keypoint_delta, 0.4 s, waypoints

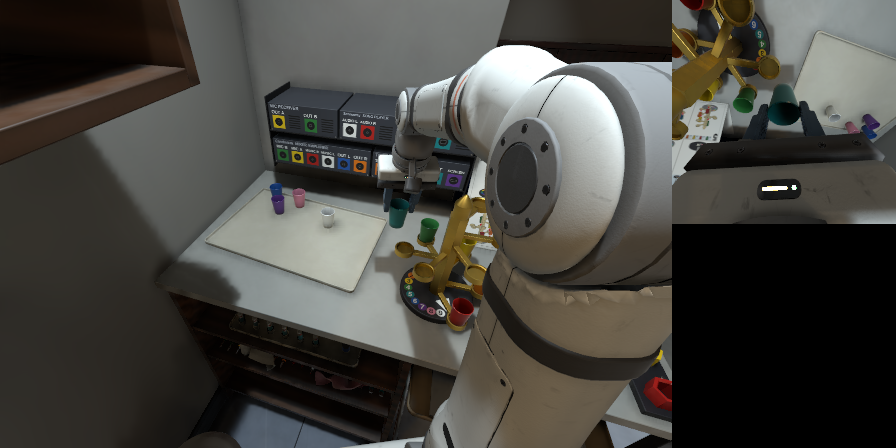R 137 384 533, 0 98 21, -100 -1 5, 42. Base. Head -6 39. Camera 621, 0 63 77, 100 0 0

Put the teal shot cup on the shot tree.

R523525478495500499504501499 B499500500
